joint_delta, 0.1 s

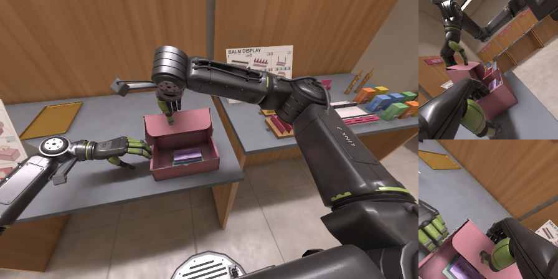R joints 94 17 -76 98 59 -90 68, 515 19 1055, 4 1 -100, 99 16 5, 26, tips 16 28 123, 21 69 124, 4 68 124, -12 71 122, -27 73 109. L joints 45 49 -44 86 127 -68 -75, 471 150 917, 3 -54 -84, -2 84 -54, 71, tips 15 -4 124, 21 -89 125, 4 -90 125, -12 -90 122, -27 -90 109. Torso joints 386. Base. Camera 97 -18 1357, 68 -16 -71, -23 -97 0

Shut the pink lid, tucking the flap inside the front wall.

R480509490549483492538486t499502500i500495500m500499501r500494500l500495500 L504497482495475499511485t500500500i500500500m501524497r500500500l499499500 B500500500
